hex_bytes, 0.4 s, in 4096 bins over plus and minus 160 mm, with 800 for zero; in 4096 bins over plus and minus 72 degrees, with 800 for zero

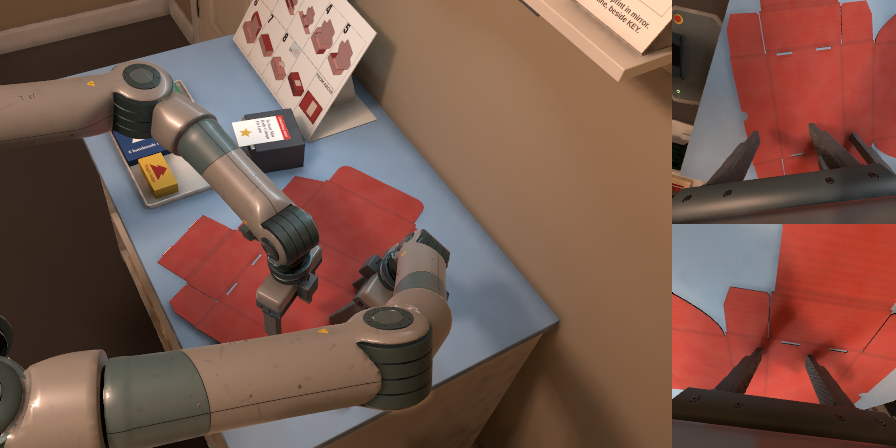R 120 1122 712, -37 90 22, -51 0 -86, 80. L 9 1070 640, 4 100 6, 50 -7 86, 90. Base. Camera 1900, 7 78 62, 100 -8 0

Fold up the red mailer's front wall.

7FF8067FC80080080060B80758697B7358028084C1800800800
